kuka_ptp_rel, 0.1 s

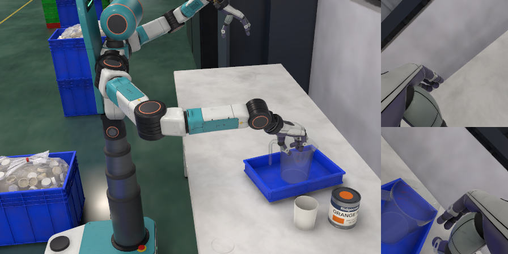R joints 77 69 -69 70 98 -44 -23, 645 -490 188, 23 2 -97, 94 27 22, 22, tips 15 29 122, 24 66 123, 6 66 123, -9 31 78, -18 32 70. L joints 100 45 -62 98 69 -98 46, 578 198 394, 0 0 -100, -100 0 0, 93, tips 15 10 122, 21 -103 119, 4 -105 123, -13 -106 119, -28 -102 98. Torso joints 380. Camera 237 -1602 895, 6 88 -47, 100 -8 -4

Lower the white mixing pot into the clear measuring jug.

R: PTP_REL {A1 0.29, A2 -0.02, A3 -0.83, A4 -0.23, A5 -4.33, A6 1.08, A7 5.13}
R: GRIP(22.1)
